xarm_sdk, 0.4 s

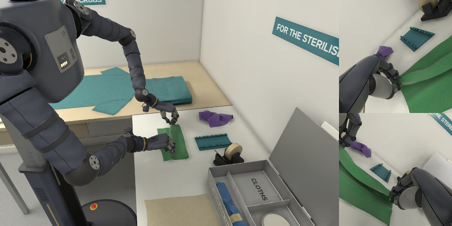R 443 100 898, 53 21 -82, 76 30 57, 0, tips 14 39 125, 21 50 125, 4 49 126, -12 47 122, -27 48 109. L 436 305 897, 23 2 -97, -97 -9 -23, 1, tips 16 -41 123, 21 -56 124, 4 -57 125, -13 -52 122, -28 -54 109. Base. Camera 496 -663 1611, -6 83 -56, 100 6 -1
right.set_servo_cartesian([442.6, 99.8, 898.4, 145.1, 0.0, 111.5])
right.set_gripper_position(0)
right.move_thumb(14.3, 39.5, 125.0)
right.move_index(20.8, 49.7, 125.4)
right.move_middle(4.1, 48.9, 125.9)
right.move_ring(-12.5, 46.8, 122.0)
right.move_little(-27.1, 48.5, 109.4)
left.set_servo_cartesian([436.4, 305.0, 897.5, -166.6, -0.1, -84.8])
left.set_gripper_position(6)
left.move_thumb(15.9, -40.7, 122.8)
left.move_index(21.2, -55.7, 124.4)
left.move_middle(4.4, -57.1, 124.9)
left.move_ring(-12.6, -52.4, 121.7)
left.move_little(-28.0, -54.3, 109.3)
base.move(0.0, 0.0, 0.0)

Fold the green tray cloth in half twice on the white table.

right.set_servo_cartesian([445.6, 99.9, 901.5, 145.1, 0.0, 111.5])
right.move_thumb(15.4, 51.8, 121.0)
right.move_index(20.1, 42.6, 122.6)
right.move_middle(4.6, 44.3, 123.7)
right.move_ring(-12.5, 47.5, 121.1)
right.move_little(-27.1, 48.4, 109.4)
left.set_servo_cartesian([438.3, 305.7, 901.2, -174.2, 0.0, -84.8])
left.set_gripper_position(0)
left.move_thumb(16.1, -43.1, 121.7)
left.move_index(21.0, -53.3, 123.5)
left.move_middle(4.4, -57.2, 124.6)
left.move_little(-27.9, -54.2, 109.3)
base.move(0.1, 0.0, 0.0)
